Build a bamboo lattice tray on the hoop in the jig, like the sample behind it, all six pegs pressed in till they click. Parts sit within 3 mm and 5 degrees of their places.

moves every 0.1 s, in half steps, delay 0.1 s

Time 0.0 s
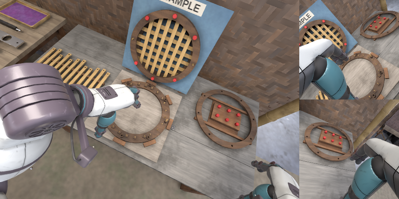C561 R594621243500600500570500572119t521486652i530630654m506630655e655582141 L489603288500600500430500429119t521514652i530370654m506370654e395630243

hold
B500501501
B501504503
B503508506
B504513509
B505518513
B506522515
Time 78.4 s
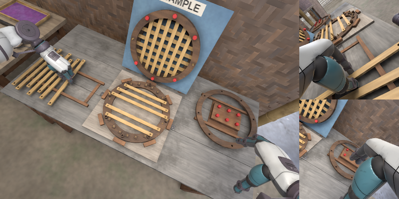C561 R583610257500600500538500593119t521486652i530630654m506630655e622601138 L413671366508600496409509541000t529457655i530423656m507450580e325603293

Lt502489497i500507499
Lt502491497
Lt502492497i500509498
hold
hold
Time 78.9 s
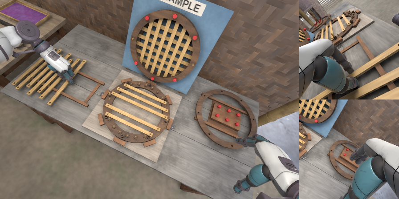C561 R583610257500600500538500593119t521486652i530630654m506630655e622601138 L413671366508600496409509541000t529455654i531422657m507450580e325603293

hold
L500480500
L500460500500496500500
L504440499500484500500e486480485
L508434494500470500500
L520434490500464500500
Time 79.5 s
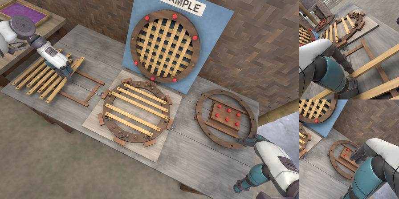C561 R583610257500600500538500593119t521486652i530630654m506630655e622601138 L413663366508600497406509534000t529455654i531422657m507450580e324602292

L533448483500462500500
L549466478501462498500
L560480471501460498500
L570490464501460498500e487494481
L577494462501462498500e493492489
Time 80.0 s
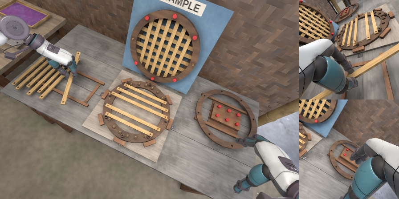C561 R583610257500600500538500593119t521486652i530630654m506630655e622601138 L425653360508600499400508500000t529455654i531422657m507450580e317600285

L580498461501462498500e497488495
L580502461501460498500e505490504
L581500463503460499500e510484509
L580502461503462499500e519484519
L580498461503462499500e526478525
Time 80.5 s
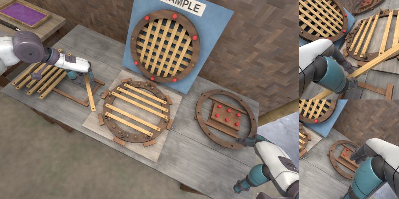C561 R583610257500600500538500593119t521486652i530630654m506630655e622601138 L445653351508600502406508465000t529455654i531422657m507450580e318596285

L580500459501462498500e534474532
L582500461501462498500e542468539
L582502461500462500500
L582500461502460501500
L582500461503460499500
